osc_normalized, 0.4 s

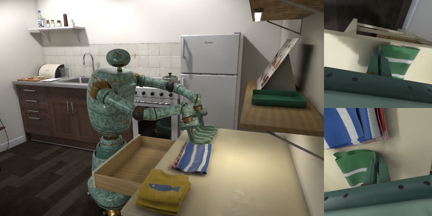R 694 -101 781, 24 1 -97, -97 -2 -24, 7. L 698 179 781, 25 2 -97, 97 0 25, 3. Base. Camera 1042 -1479 1392, -36 89 -27, 93 37 -2

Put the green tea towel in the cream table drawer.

[0.014, -0.002, 0.337, -0.006, 0.087, 0.001, 0.97, 0.002, -0.001, 0.339, -0.006, 0.092, 0.012, 0.99, 0.000, 0.000, 0.000]
